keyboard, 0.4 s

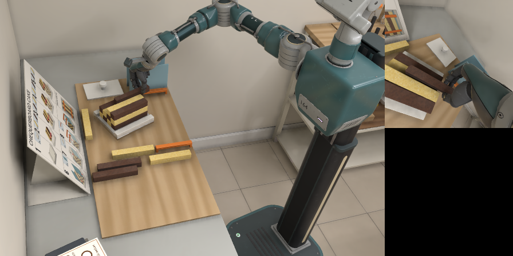R -105 1013 1278, 10 98 -14, -60 18 78, 17, tips 15 28 124, 24 59 126, 6 61 125, -10 42 56, -22 42 51. Base. Camera 1128, 7 68 73, 100 -10 0

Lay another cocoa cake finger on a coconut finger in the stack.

> f9 x14
